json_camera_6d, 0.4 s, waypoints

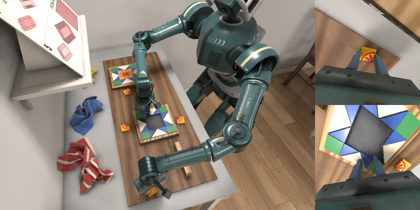R -59 44 997, 1 63 77, -49 68 -55, 32. L -27 336 777, 1 64 77, -84 43 -34, 40. Base. Camera 842, -1 -64 -77
{"right": {"position": [-0.059, 0.044, 0.997], "rotation": [0.873, 0.373, -0.315, -0.488, 0.677, -0.550], "gripper": 0.032}, "left": {"position": [-0.027, 0.336, 0.777], "rotation": [0.550, 0.637, -0.540, -0.835, 0.429, -0.344], "gripper": 0.040}, "base": [0.000, 0.000, 0.000]}

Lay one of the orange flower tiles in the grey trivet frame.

{"right": {"position": [-0.060, 0.032, 0.988], "rotation": [0.874, 0.369, -0.317, -0.487, 0.674, -0.556], "gripper": 0.041}, "left": {"position": [-0.027, 0.326, 0.768], "rotation": [0.551, 0.640, -0.535, -0.834, 0.432, -0.343], "gripper": 0.030}, "base": [0.000, 0.000, 0.000]}
